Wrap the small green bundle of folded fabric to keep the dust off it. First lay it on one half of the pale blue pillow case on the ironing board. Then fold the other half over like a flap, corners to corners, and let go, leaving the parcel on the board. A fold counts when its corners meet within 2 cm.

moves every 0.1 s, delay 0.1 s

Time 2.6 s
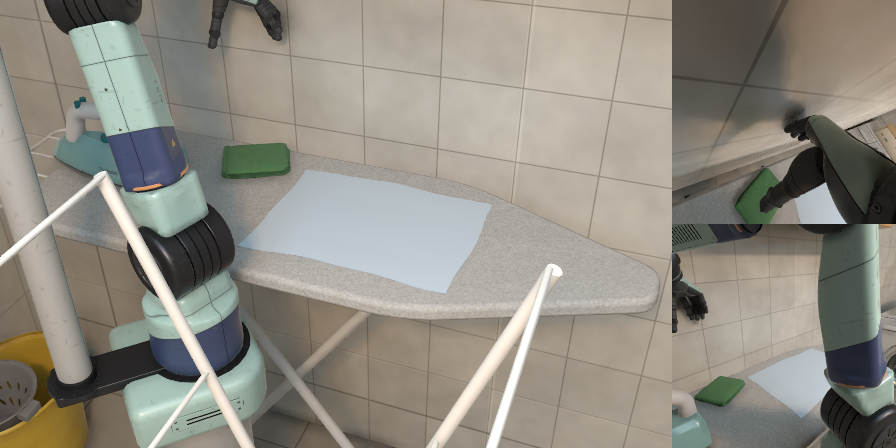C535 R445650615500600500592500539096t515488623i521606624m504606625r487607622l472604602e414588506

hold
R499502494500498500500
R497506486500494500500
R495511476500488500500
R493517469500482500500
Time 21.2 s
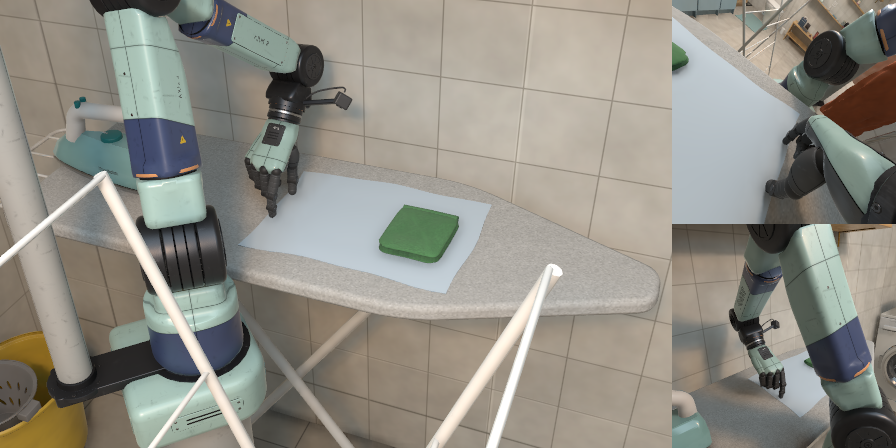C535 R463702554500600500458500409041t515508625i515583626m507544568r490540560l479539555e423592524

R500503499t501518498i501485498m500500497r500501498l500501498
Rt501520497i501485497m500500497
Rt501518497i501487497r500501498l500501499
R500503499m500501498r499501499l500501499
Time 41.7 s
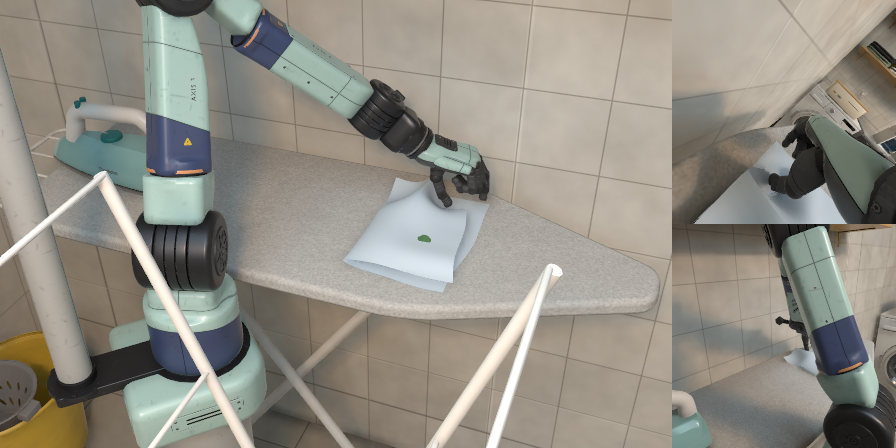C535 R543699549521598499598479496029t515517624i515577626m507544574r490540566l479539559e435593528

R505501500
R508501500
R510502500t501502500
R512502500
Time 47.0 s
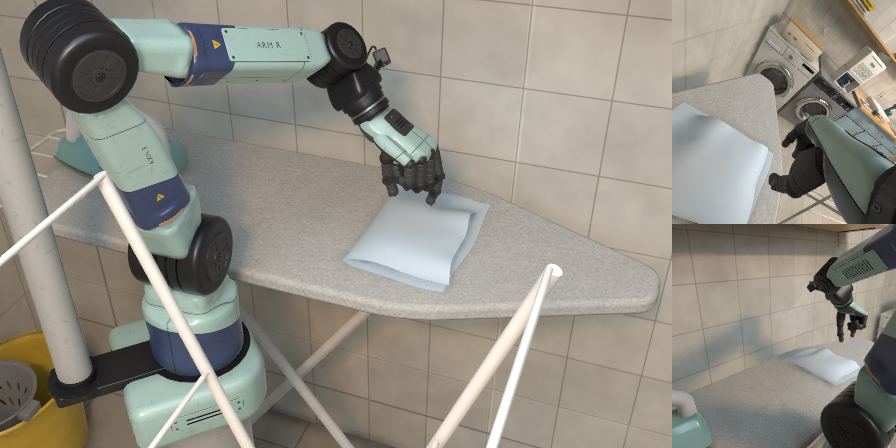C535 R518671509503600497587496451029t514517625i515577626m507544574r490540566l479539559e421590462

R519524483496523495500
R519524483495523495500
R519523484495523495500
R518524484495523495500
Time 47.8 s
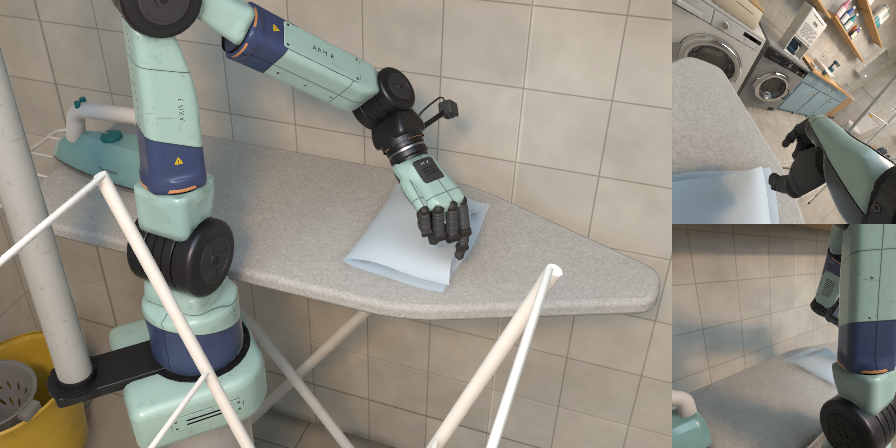C535 R530688498509598484550482415029t514517625i515577626m507544574r490540566l479539559e437586500

R502524493498509499500
R500518495
R499512497
R499509498
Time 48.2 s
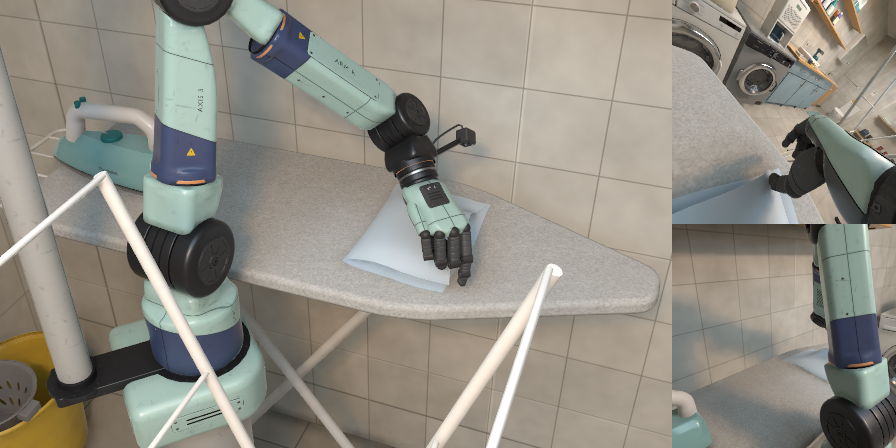C535 R531697495508598480538479410029t514517625i515577626m507544574r490540566l479539559e444589512

R499507498e501502506
R499505498e500501505
R498504497e499501503
R498502497
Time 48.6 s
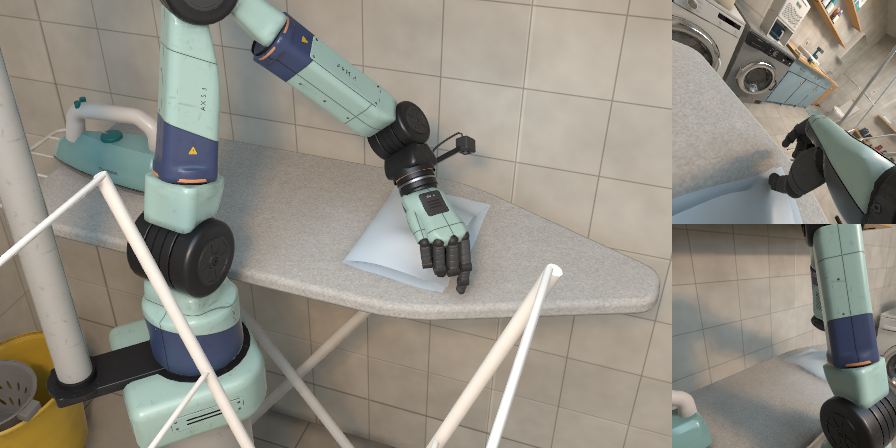C535 R531699494508598480537479410029t515517625i515577626m507544574r490540566l479539559e445589515

R497501496
R497501496500500500500t499500500
hold
hold
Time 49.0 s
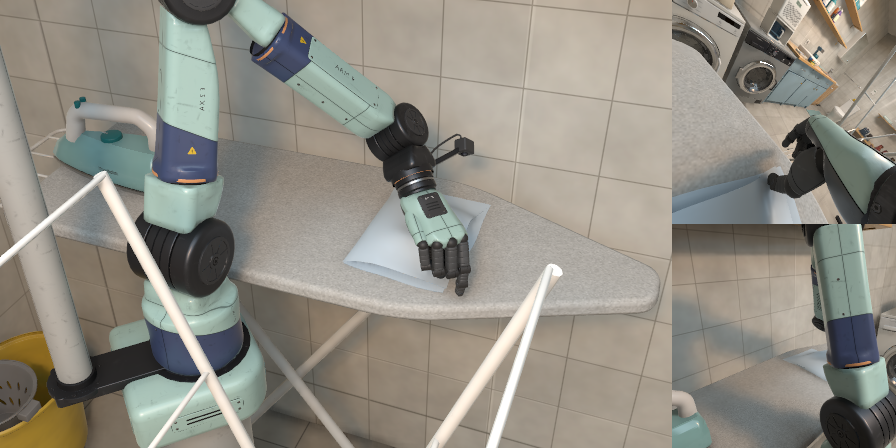C535 R531700493508598481538479410029t516516625i515577626m507544574r490540566l479539559e445589514

hold
R499499499t498495500i500505500
R500495499t498484499i500513499
R500483500t497482499i500512500
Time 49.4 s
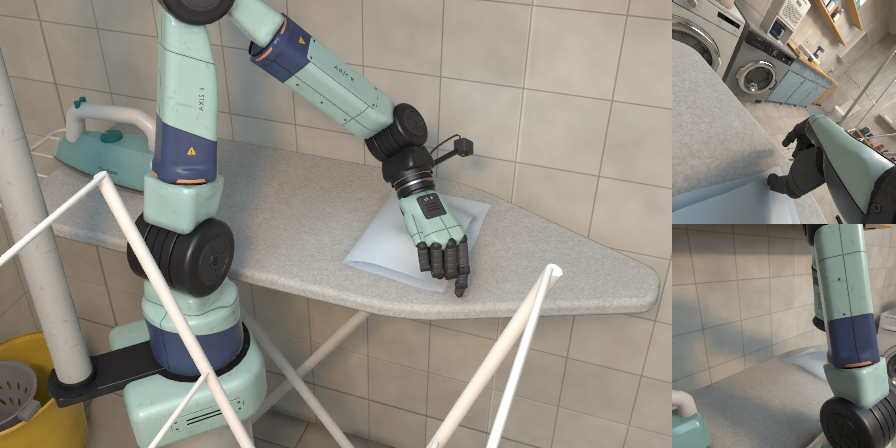C535 R530699493508598481537479410033t516514625i515580626m507544574r490540566l479539559e445589514

R501471503500498500500t498484499
R503460512502494501500t500497500
R505456523503489503500t501503501
R508461535505484504500t501505501
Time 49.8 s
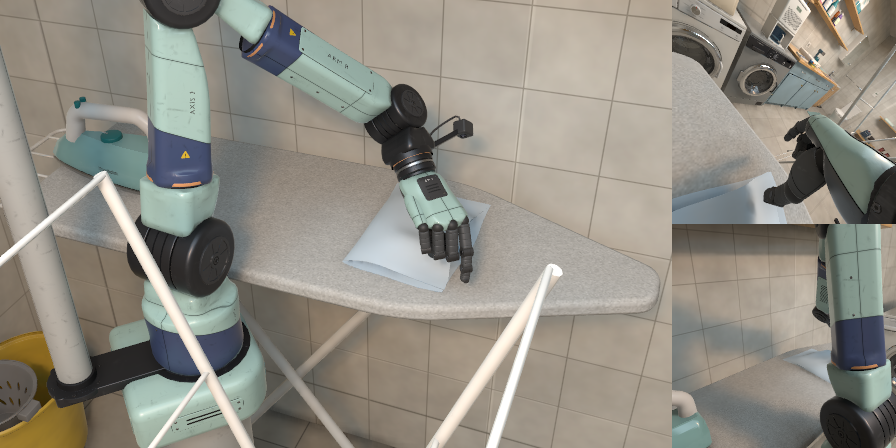C535 R531690495509598482541480411054t514499624i515591626m507544575r490540566l479539559e441587507

R510469542506481505500t501503500
R511476546507479505500
R511479548507478505500
R511480548507478505500
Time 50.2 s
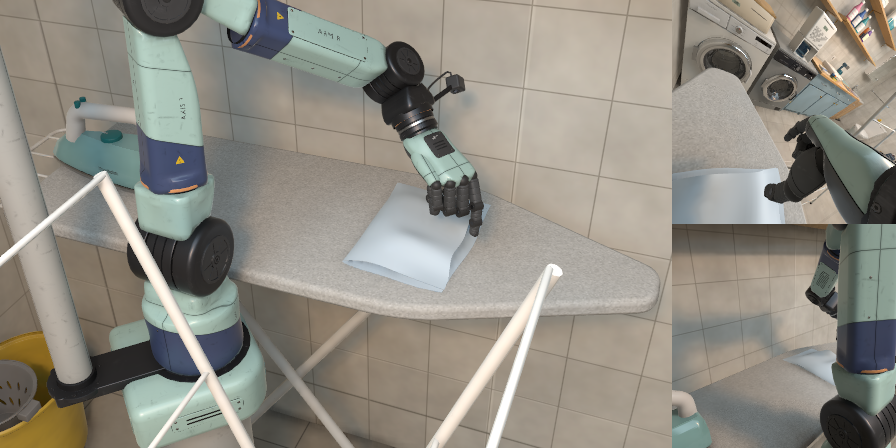C535 R533680509506599490560489421050t515503624i515591626m507544575r490540566l479539559e436586499

R511481545507479505500
R509484538506483504500
R507488528505487503500
R504493517
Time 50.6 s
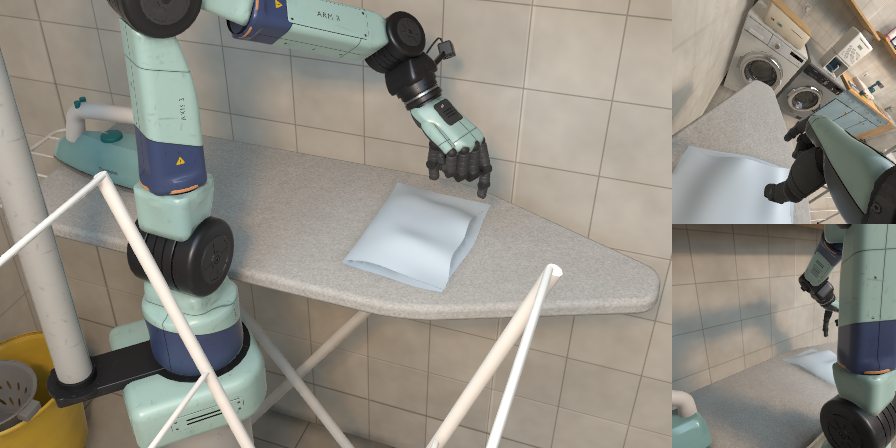C535 R536674523501600498577498436050t515503624i515591626m507544575r490540566l479539559e435586497

hold
hold
hold
hold
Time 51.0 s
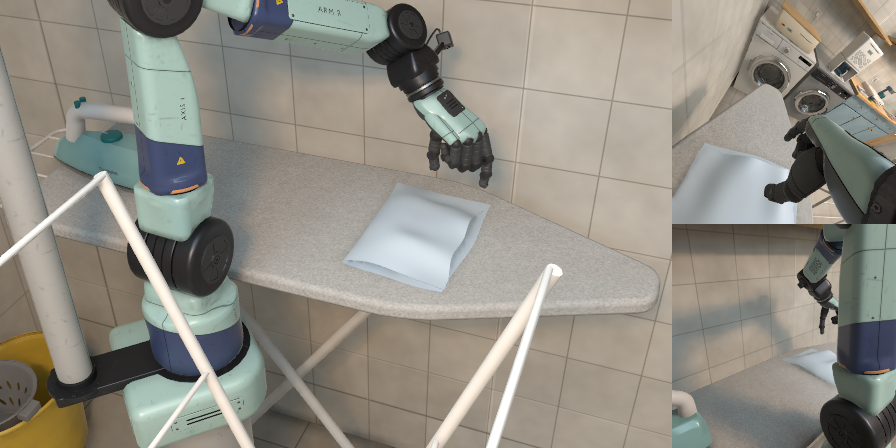C535 R537672527501600500579499439050t515503624i515591626m507544575r490540566l479539559e435586497

hold
hold
hold
hold
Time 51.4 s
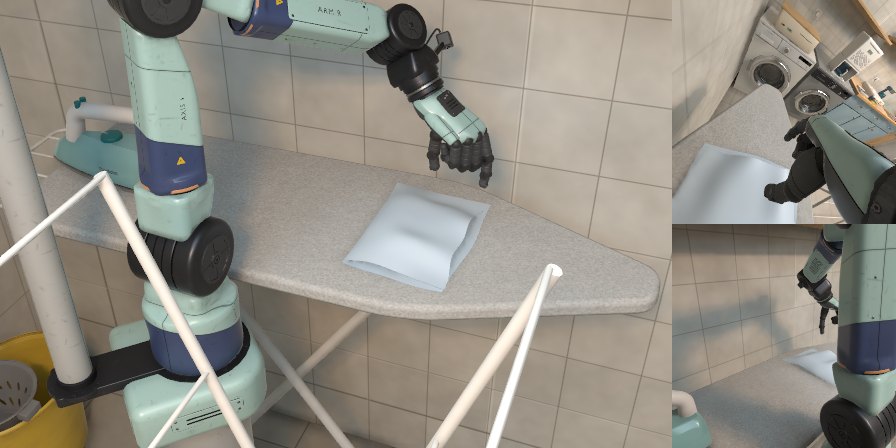C535 R537672527501600500579500439050t515503624i515591626m507544575r490540566l479539559e435586497

hold
hold
hold
hold
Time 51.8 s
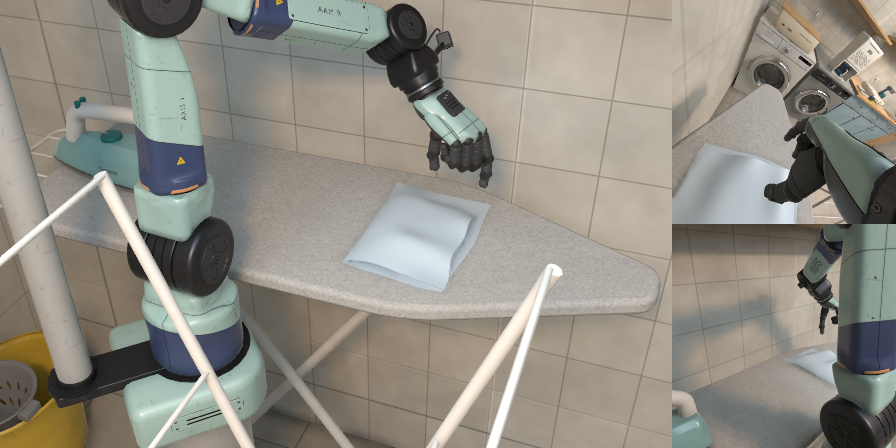C535 R537672527501600500579500439050t515503624i515591626m507544575r490540566l479539559e435586497

done
